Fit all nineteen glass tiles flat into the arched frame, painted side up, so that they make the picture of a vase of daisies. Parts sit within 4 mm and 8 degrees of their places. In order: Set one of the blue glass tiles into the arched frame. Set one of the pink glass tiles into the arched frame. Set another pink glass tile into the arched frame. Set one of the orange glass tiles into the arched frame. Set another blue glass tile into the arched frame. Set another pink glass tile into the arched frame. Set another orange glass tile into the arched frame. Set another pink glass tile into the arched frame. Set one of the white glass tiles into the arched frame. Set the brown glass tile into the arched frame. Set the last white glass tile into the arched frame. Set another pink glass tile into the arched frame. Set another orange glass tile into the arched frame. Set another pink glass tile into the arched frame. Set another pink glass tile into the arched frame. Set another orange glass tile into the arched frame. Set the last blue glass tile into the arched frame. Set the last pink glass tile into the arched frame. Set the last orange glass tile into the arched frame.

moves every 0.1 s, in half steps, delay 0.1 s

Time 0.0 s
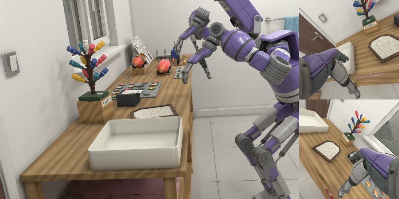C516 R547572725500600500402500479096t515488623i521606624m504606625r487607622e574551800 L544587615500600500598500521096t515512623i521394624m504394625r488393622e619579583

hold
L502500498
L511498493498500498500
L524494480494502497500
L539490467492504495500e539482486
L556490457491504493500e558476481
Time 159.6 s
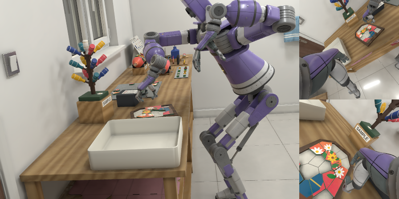C516 R484626690509600502403509477026t516518607i516575607m506543574r490540565e498556767 L560571613529594485595470497096t515512623i521394624m504394625r488393622e641533619

R462432589502516500500e510454585
R452448606500518500500e517468594
R451472616500520498500e523484599
R449488622500522498500e529492599
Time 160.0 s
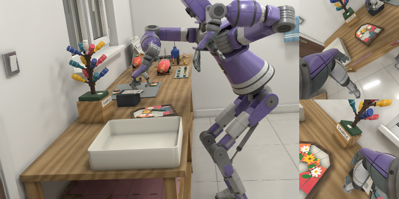C516 R476614710509600501401509489026t516518607i516575607m506543574r490540566e500547783 L560572613529594486595470496096t515512623i521394624m504394625r488393622e641533619

R447498622502524500500e534500593
R447500620502522500500e535506582
R446502624502522500500e539506578
R449502622500522500500e540506570
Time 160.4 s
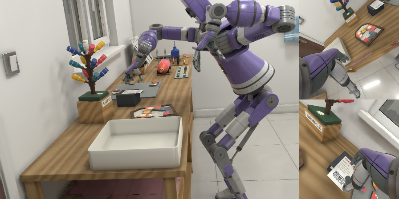C516 R464613736510600499401510506026t516518607i516575607m506543574r490540566e507547804 L560572613529594486595470496096t515512623i521394624m504394625r488393622e641533619

R447504622500522500500e539508560
R449508620502522500500e536510549
R447512620502522500500e534512543
R449516618500522500500e531514537
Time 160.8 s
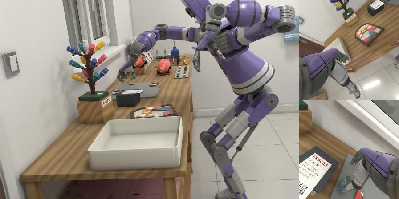C516 R453614763510600498403510522026t516518607i516575607m506543574r490540566e516548817 L560572613529594486595470496096t515512623i521394624m504394625r488393622e641533619

R449520616500522502500e522516526
R449526618500522502500e514514517
R449532618502522500500
R452536612502520500500
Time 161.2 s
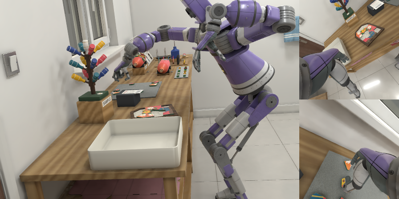C516 R442619788509599496408510538026t516518607i516575607m506543574r490540566e521551823 L560572613529594486595470496096t515512623i521394624m504394625r488393622e641533619

R454544610500520502500
R459548597500518502500
R465548577502514502500e482524482
R475540548502510502500e486516483
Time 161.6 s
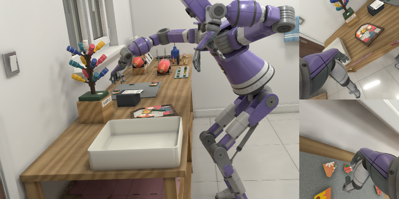C516 R433629811509599494414510550026t516518607i516575607m506543574r490540566e520557823 L560572613529594485595470496096t515512623i521394624m504394625r488393622e641533619

R485530529e487514487
R493524511500502500500
R498520504500502500500
hold
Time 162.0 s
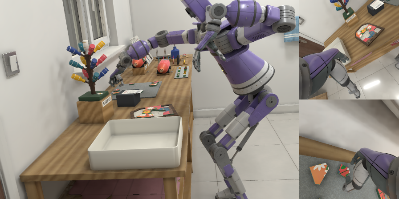C516 R430635816509599494416510553026t516518607i516575607m506543574r490540566e517560820 L560572613529594485595470496096t515512623i521394624m504394625r488393622e641533619

R500504498
hold
hold
R497510492
R495520487500498500500
